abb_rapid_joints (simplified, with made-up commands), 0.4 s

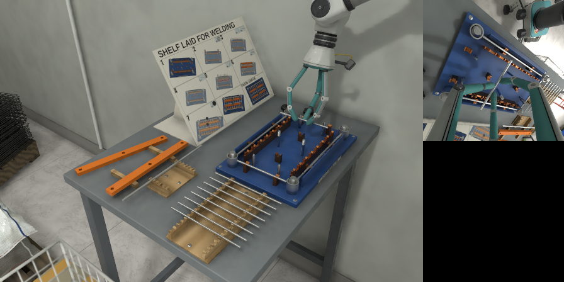R joints 62 119 -93 97 125 -57 -86, 173 -704 88, 23 25 -94, 63 70 34, 20, tips 0 -4 198, 20 12 200, -20 12 200. Torso joints 433. Base. Camera 468 234 640, -3 -84 -55, -100 5 -3
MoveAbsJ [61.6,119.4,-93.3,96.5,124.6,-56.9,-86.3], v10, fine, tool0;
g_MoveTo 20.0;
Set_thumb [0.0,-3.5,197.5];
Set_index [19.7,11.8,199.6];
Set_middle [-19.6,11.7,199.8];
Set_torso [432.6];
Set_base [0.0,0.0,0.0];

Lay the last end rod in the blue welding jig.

MoveAbsJ [68.3,116.8,-100.5,77.9,131.4,-65.6,-102.9], v300, fine, tool0;
g_MoveTo 5.1;
Set_thumb [0.0,0.4,195.8];
Set_index [18.1,8.8,198.6];
Set_middle [-17.5,8.7,198.9];
